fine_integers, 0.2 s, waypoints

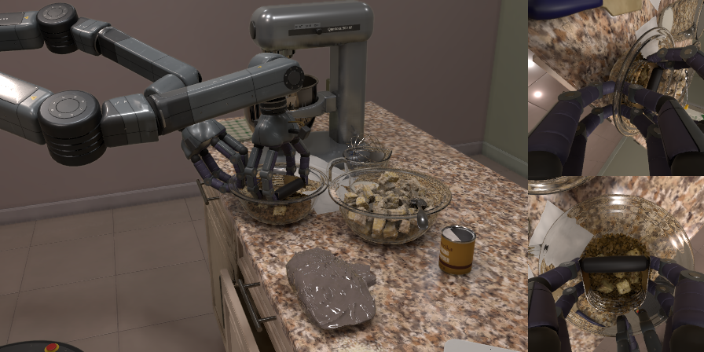R 689 -527 987, 2 -7 -100, -95 -32 0, 98, tips 22 -60 176, 22 57 176, -22 58 176, -22 -59 176. L 626 -442 986, 41 -52 -75, 46 -59 66, 1, tips 22 12 175, 22 -8 175, -22 -8 175, -22 13 175. Camera 75 -1495 1509, 47 79 -40, 85 -52 -4
68928,-52679,98721,25156,-18036,960,9750,2211,-5973,17587,2211,5697,17585,-2211,5760,17578,-2211,-5904,17574,62567,-44201,98562,23106,8008,3044,113,2198,1210,17487,2211,-823,17500,-2211,-842,17520,-2211,1263,17544

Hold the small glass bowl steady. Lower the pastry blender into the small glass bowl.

68769,-52737,98866,25152,-18037,975,8286,2211,-3983,17478,2211,2683,17274,-2211,2751,17268,-2211,-2692,17263,62536,-44210,98777,22981,7949,3114,0,2210,-341,16750,2211,1593,16196,-2211,1681,16109,-2211,-1274,16302
